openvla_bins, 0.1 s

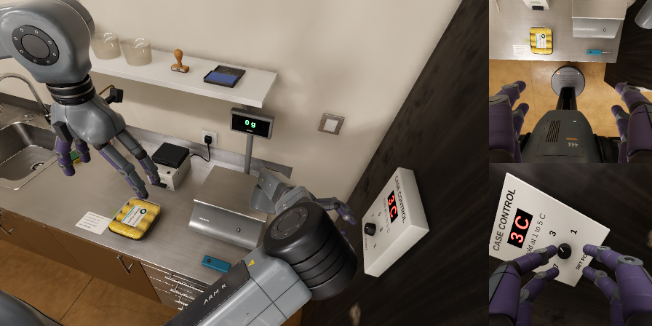R 309 194 742, 94 29 -16, -24 93 29, 43, tips 22 -31 176, 22 31 176, -22 31 176, -22 -31 176. L -279 22 509, -6 72 69, 95 25 -18, 151, tips 22 88 176, 22 -88 176, -22 -88 176, -22 88 176. Camera 938, 6 -72 -69

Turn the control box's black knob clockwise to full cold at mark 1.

128 126 129 128 128 128 72 128 128 128 128 128 128 128 128 128 128 128 128 128 128 128 128 128 128 255 128 128 128 128 128 128 128 128 128 128 128 128
